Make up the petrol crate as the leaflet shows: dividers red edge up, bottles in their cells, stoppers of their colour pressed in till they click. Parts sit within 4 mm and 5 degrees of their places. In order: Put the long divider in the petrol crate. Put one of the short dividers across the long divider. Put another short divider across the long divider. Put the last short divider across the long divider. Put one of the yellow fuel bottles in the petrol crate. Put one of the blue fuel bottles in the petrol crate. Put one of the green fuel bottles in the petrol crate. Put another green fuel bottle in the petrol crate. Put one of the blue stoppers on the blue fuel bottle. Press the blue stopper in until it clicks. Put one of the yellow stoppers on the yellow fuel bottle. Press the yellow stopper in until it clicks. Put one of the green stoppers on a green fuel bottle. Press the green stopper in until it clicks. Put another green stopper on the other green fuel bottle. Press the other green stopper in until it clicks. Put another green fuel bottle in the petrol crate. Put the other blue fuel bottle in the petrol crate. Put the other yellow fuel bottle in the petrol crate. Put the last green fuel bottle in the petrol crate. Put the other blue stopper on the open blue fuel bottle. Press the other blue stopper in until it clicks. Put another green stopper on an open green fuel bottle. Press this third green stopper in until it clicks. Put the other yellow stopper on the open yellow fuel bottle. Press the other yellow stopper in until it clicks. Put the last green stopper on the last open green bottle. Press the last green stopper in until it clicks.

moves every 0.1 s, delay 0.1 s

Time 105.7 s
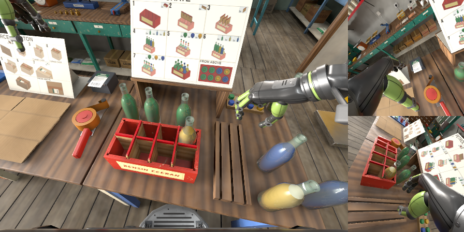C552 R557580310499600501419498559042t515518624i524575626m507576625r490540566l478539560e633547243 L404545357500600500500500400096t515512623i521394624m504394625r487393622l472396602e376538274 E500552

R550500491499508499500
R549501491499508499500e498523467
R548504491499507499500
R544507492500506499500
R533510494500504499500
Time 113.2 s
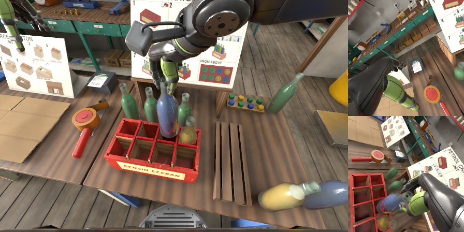C552 R493561322501600500440501580018t515529624i524562626m506562625r490543555l478542551e584503291 L404545356500600500500500400096t515512623i521394624m504394625r487393622l472396602e376538274 E500552

R500501498
R500501499
R501502499
R501502499
R501503498
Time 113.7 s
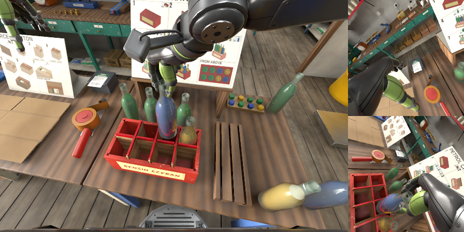C552 R493563322501600500440501580018t515529624i524562626m506562625r490543555l478542551e584503292 L404545356500600500500500400096t515512623i521394624m504394625r487393622l472396602e376538274 E500552

R501503498
R501503498t500524491
R501502498
R501503499
R501503499
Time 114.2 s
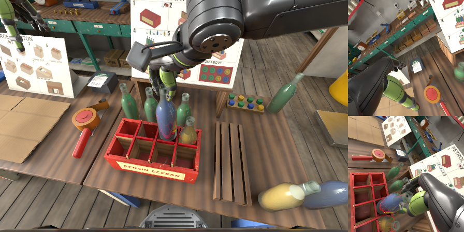C552 R493566322501600500440501580018t514529624i524562626m506562625r490543555l478542551e584504293 L404545356500600500500500400096t515512623i521394624m504394625r487393622l472396602e376538274 E500552

R501503498e498499501
R502502498e498499500
R502502499e499501501
R501501499e499502502
Re499501501
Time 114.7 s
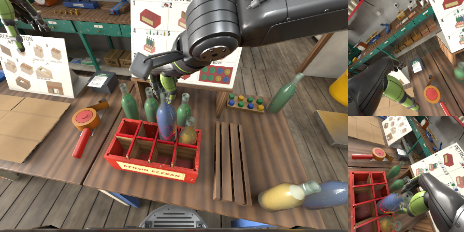C552 R493570322501600500440501580018t514529624i524562626m506562625r490543555l478542551e583505294 L404545356500600500500500400096t515512623i521394624m504394625r487393622l472396602e376538274 E500552

hold
hold
Rt502524491
hold
hold
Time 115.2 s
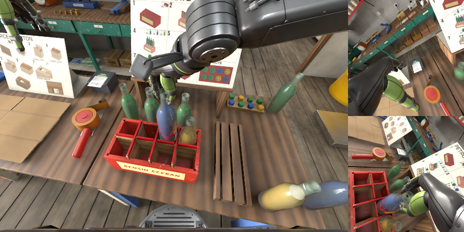C552 R493570322501600500440501580018t514529624i524562626m506562625r490543555l478542551e583505293 L404545356500600500500500400096t515512623i521394624m504394625r487393622l472396602e376538274 E500552

R503498498
hold
R502497499
hold
hold
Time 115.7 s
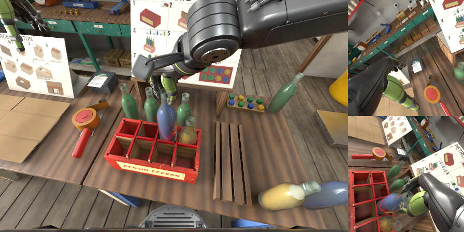C552 R493570322501600500440501580018t514529624i524562626m506562625r490543555l478542551e584505293 L404545356500600500500500400096t515512623i521394624m504394625r487393622l472396602e376538274 E500552

R501507498
R501519498
R501529498e495511511
R501533498501500501500e495513512
R501533498t503524491e495517513
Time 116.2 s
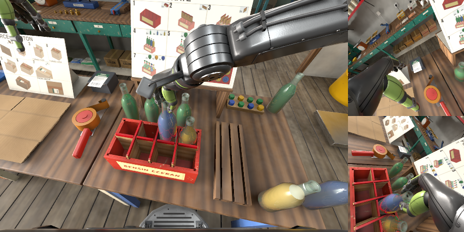C552 R493582322500600500440500580018t514529624i524562626m506562625r490543555l478542551e582510298 L404545356500600500500500400096t515512623i521394624m504394625r487393622l472396602e376538274 E500552

R502530498e495517512
R502522498e496513509
R501514498500500501500e497510506
R501510498e498509505
R501509498t502519494i498490496m500491496e498506504
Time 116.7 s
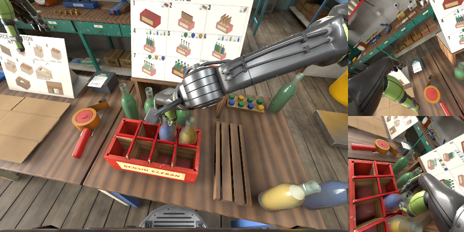C552 R493595321499600500440499580018t515529624i524562626m506562625r490543555l478542551e581517302 L404545356500600500500500400096t515512623i521394624m504394625r487393622l472396602e376538274 E500552

R501504498t501506499i499496499m500497499
R501500498t500499500i500501500m500501500
Rt500497500i500503500m500503500
Rt500496500i500505500m500505500
R501500499t500491500i500512500m500511500r500498504l500498503
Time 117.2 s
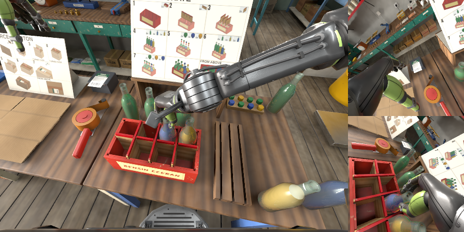C552 R493596321499600501440499580025t514525624i524565626m506565625r490543555l478542551e580518303 L404545357500600500500500400096t515512623i521394624m504394625r487393622l472396602e376538274 E500552

Rt501493500i500509500m500509500r500499503l500499503
Rt501497500m500505500r500498507l501498506
Rr500499504l501499503
hold
Rt500501500r500500502l500500502
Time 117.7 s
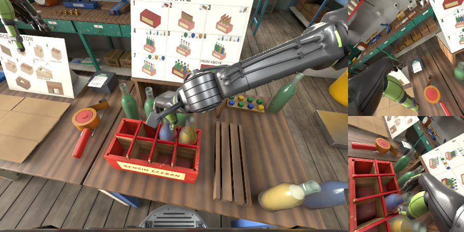C552 R493596321499600500440499580039t515520624i524574626m506574625r490540564l478540558e580518303 L404545357500600500500500400096t515512623i521394624m504394625r487393622l472396602e376538274 E500552

hold
Rm501500500r500500502
Rr500500502l500500502
Rr500500502
R501497499
R501486499
R502474499t500498500i500502500m500502500l501499500
R507468501
R514468504501501500500i500501500
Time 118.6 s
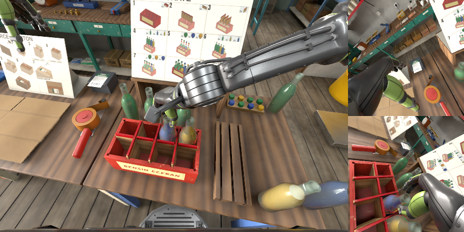C552 R494589321499600501440499580040t515519624i524575626m507575625r490540566l479539560e583513299 L404545356500600500500500400096t515512623i521394624m504394625r487393622l472396602e376538274 E500552

R527473510500504500500e525489480
R540479516500507500500e533496478
R548485519500508500500e537504478
R550490519500508500500e536508478
R551494520500508500500e533511478
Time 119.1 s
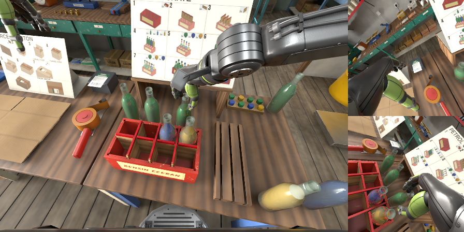C552 R512577329499600501448499586042t515518624i524575626m507576625r490540566l479539559e601512287 L404545357500600500500500400096t515512623i521394624m504394625r487393622l472396602e376538274 E500552

R550496520500509499500
R551496520500509499500
R551497520500508500500
R552499520500508500500e521514481
R551500520500509499500e516511483
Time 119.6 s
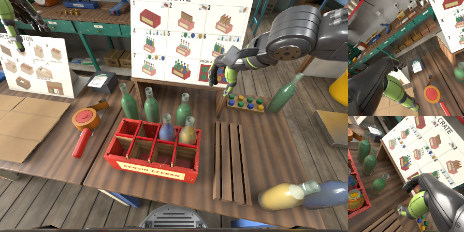C552 R540576341499600501463499593042t515518624i524575626m507576625r490540566l479539559e616520275 L404545357500600500500500400096t515512623i521394624m504394625r487393622l472396602e376538274 E500552

R551500521500509499500e514512486
R550500520500509499500e512513488
R550500520500509500500e510511489
R551502520500508500500e508510492
R551501520500508499500
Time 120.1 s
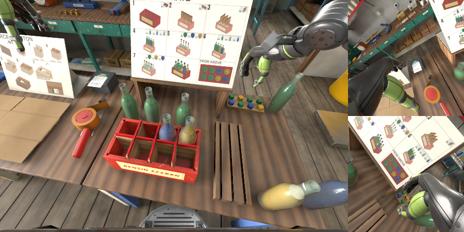C552 R567576353499600500478499598042t515518624i524575626m507576625r490540566l479539559e622526268 L404545357500600500500500400096t515512623i521394624m504394625r487393622l472396602e376538274 E500552

R550502520500509499500
R550502520500509500500
R550502520500509500500
R550502520501509499500e498502505
R550503520501508499500e496500508
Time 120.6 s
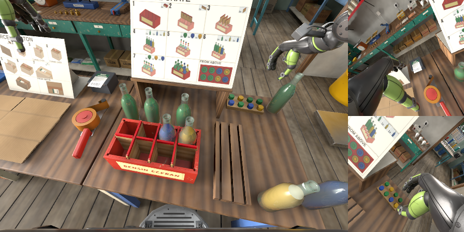C552 R595578365499600500495500600042t515518624i524575626m507576625r490540566l479539559e623531268 L404545357500600500500500400096t515512623i521394624m504394625r487393622l472396602e376538274 E500552

R550503519500508499500
R550505519500509499500
R548506519501508499500
R544508518501507500500
R534509514500505500500
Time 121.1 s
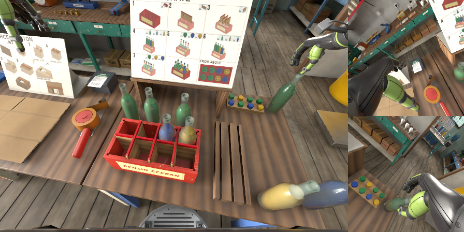C552 R622581376500600500510500600042t515518624i524575626m507576625r490540566l479539559e620533276 L404545357500600500500500400096t515512623i521394624m504394625r487393622l472396602e376538274 E500552

R523510508
R510506503501501499500
R502501500
hold
hold
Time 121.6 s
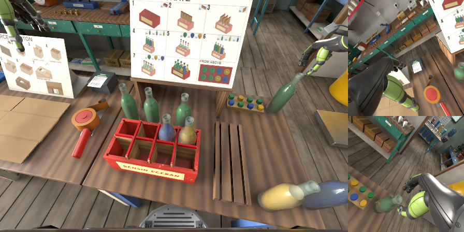C552 R630585379500600500513500599042t515518624i524575626m507576625r490540566l479539559e618536279 L404545356500600500500500400096t515512623i521394624m504394625r487393622l472396602e375538274 E500552

hold
hold
R499499500
R498499500
R498498499
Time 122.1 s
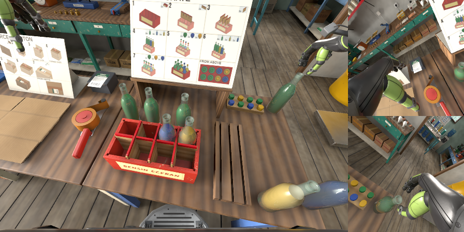C552 R630585380500600500513500599042t515518624i524575626m507576625r490540566l479539559e618536280 L404545356500600500500500400096t515512623i521394624m504394625r487393622l472396602e375538274 E500552

hold
hold
hold
R499508497e500500501
R499517497t500504500i500495500m500495500
R499521497t500507499i500496499m499497499
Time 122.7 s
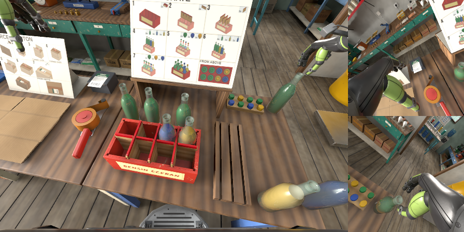C552 R629587379500600500513500599042t515518624i524575626m507575625r490540566l479539559e618536279 L404545356500600500500500400096t515512623i521394624m504394625r487393622l472396602e376538274 E500552

R499522497t500504500i500495500m500496500
R499519498t500503500i500495500m500495500
R500515498t500502500
R500507498t500503500i500495500m500495500
Rt500503500i500495500m500495500
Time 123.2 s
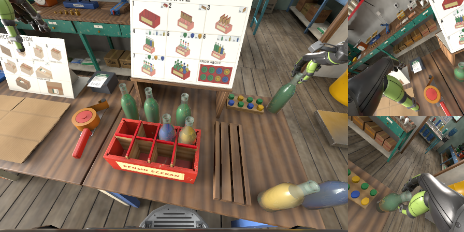C552 R629598379500600500513500599028t515525624i524568625m506568625r490540566l479539559e619540279 L404545356500600500500500400096t515512623i521394624m504394625r487393622l472396602e375538274 E500552

R500499499t500503501i500500499m500495500
Rt500503501i500501500m500495500
R499499498t499504500m500499500
R499499498t500502499m500498499
Rt501511497i499495499m499494497r500500499l500501499
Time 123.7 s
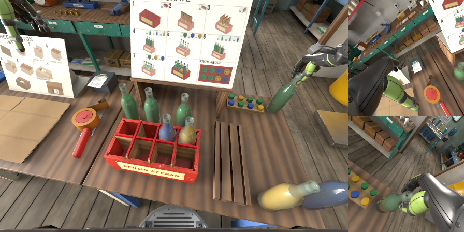C552 R629598379500600500513500599023t515528625i524567626m507565626r490540566l479539559e619540279 L404545356500600500500500400096t515512623i521394624m504394625r487393622l472396602e375538274 E500552

Rt502519494i499490497m499488495r500500497l500500497
Rt502524491i498488496m499486494l501500497
Rt501516495i499492498m500490496r500500497l501501497
Ri499493498r500500497l501501497
hold
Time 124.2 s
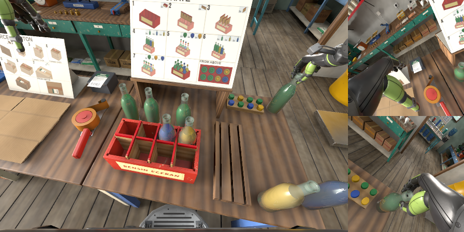C552 R629598379500600500513500599019t515530624i524565625m506564625r490540562l479540556e619540279 L404545356500600500500500400096t515512623i521394624m504394625r487393622l472396602e375538274 E500552

Rr500500497l500500498
R499498498
Rr500501497l500500498
hold
hold
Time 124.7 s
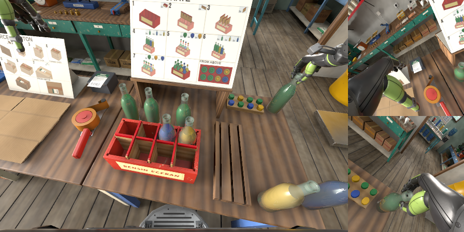C552 R629598379500600500513500599019t516530624i524565625m506564625r490541558l479540552e619540279 L404545356500600500500500400096t515512623i521394624m504394625r487393622l472396602e375538274 E500552

R499493499r500501499l500501499
R499488499
R497479499500500500500t501517495m499490496
R495469498500499500500t501519493i498491497m499488495r499501499l500501499
R492458496t501522492i498490497m500487494e498485498
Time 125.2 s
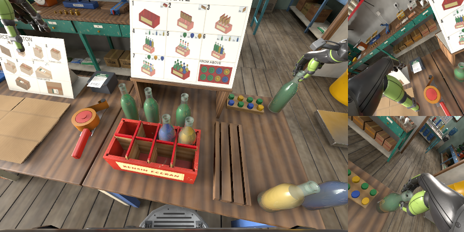C552 R628591378500600500513501599019t516530624i524565625m505563625r490542557l478541551e619538278 L404545356500600500500500400096t515512623i521394624m504394625r487393622l472396602e375538273 E500552

R488454493500498500500t501523492r499501499e498481496
R483452491500497500500e498481494
R478452490500496500500i499490497e498482494
R472454487500496500500e499483492
R468457485500496500500e499483491
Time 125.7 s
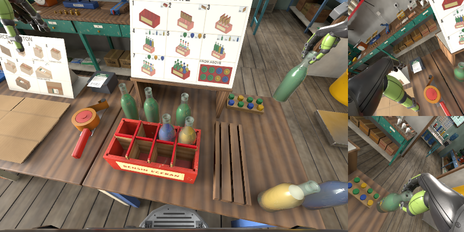C552 R619567374500600500507500600019t516530624i524565625m507563625r489543556l478542551e619528273 L404545356500600500500500400096t515512623i521394624m504394625r487393622l472396602e375538274 E500552

R464463482500496500500e500486490
R460466481500496500500e499487491
R458470480500496500500e498486493
R456473479500496501500
R455476478499496501500
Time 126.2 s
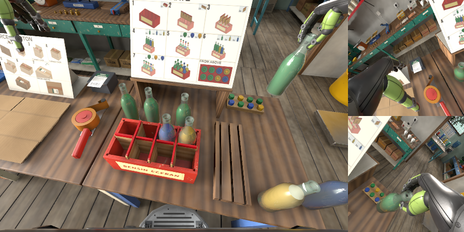C552 R597551364500600500500500600019t516530624i524565625m507563625r489543556l478542551e620521268 L404545356500600500500500400096t515512623i521394624m504394625r487393622l472396602e375538274 E500552

R454479478499496500500
R453480478500496500500e494487498
R453483477500496501500e493485498
R452484476500496501500e492485500
R453485477500496500500e490485503
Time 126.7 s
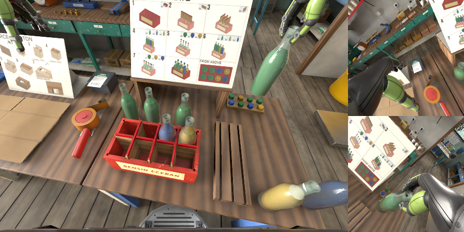C552 R572543352500600500492500600019t516530624i524565625m507563625r489543556l478542551e617514266 L404545356500600500500500400096t515512623i521394624m504394625r487393622l472396602e376538274 E500552

R453485478500496500500e487484505
R452485478500496501500e485482506
R452485478500496501500e483480506
R452486479499496500500e480479507
R452486480500496500500e477480508
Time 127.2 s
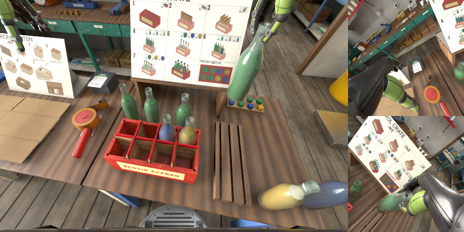C552 R546537341500600500485500599019t516530624i524564625m507563625r489543556l478542551e609504269 L404545356500600500500500400096t515512623i521394624m504394625r487393622l472396602e376538274 E500552

R452486481500496501500e475480508
R451485481500496501500e472479509
R452485483500496500500e470480509
R451485485500496500500e467481509
R451486486500496501500e465482509
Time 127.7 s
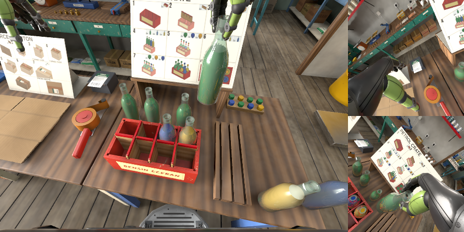C552 R519530332501600500478501597019t516530624i524564625m507563625r489543556l478542551e593493273 L404545356500600500500500400096t515512623i521394624m504394625r487393622l472396602e376538274 E500552

R450486487500496501500e463484509
R451488489500496501500e461487509
R451493491500496500500e459490509
R453498493500496500500e460492510
R458507494500497501500e465497510
